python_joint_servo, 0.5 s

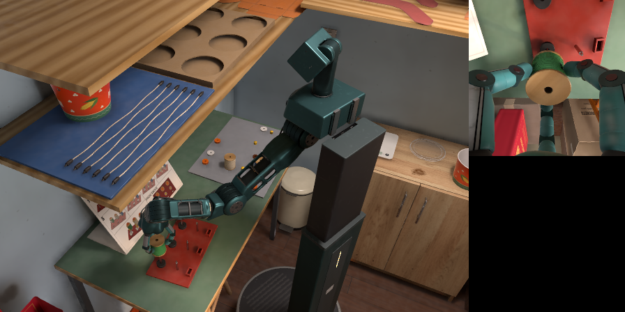R joints -80 51 65 -42 -108 -111, 240 523 1025, 0 0 -100, -100 9 0, 47, tips 0 -30 152, 28 16 152, -28 16 152. Torso joints 722. Base. Camera -610 916 2223, 56 -50 -66, -66 -75 1
arm.servo_j([-1.402, 0.893, 1.141, -0.737, -1.877, -1.933])
arm.gripper.move(0.047)
arm.move_thumb(0.000, -0.030, 0.152)
arm.move_index(0.028, 0.016, 0.152)
arm.move_middle(-0.028, 0.016, 0.152)
torso.move(0.722)
base.move(0.000, 0.000, 0.000)

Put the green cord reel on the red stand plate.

arm.servo_j([-1.402, 0.842, 1.052, -0.713, -1.771, -1.837])
arm.gripper.move(0.032)
arm.move_thumb(0.000, -0.013, 0.146)
arm.move_index(0.008, 0.005, 0.143)
arm.move_middle(-0.009, 0.005, 0.144)
